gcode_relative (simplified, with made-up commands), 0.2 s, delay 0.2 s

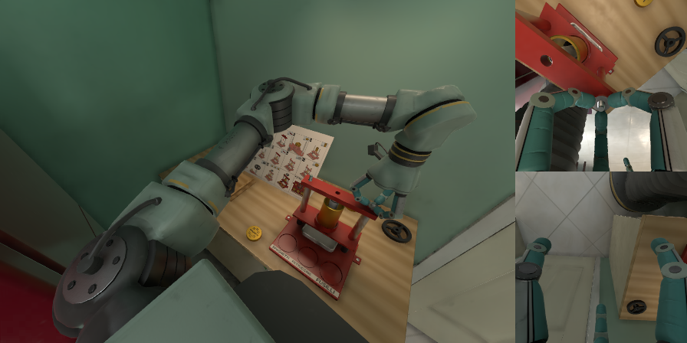R 399 -289 190, 0 0 -100, 37 93 0, 142, tips 0 -82 147, 71 41 147, -71 41 147. L 493 40 245, -1 0 -100, 97 -26 -1, 19, tips 0 18 132, 15 -9 132, -15 -9 132. Base. Head 44 39. Camera 88 57 595, 56 53 -64, 69 -72 0

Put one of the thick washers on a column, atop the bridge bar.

T2 G91 G1 X0.0 Y-0.5 Z-0.3 A0.0 B0.0 C0.0 S4.4
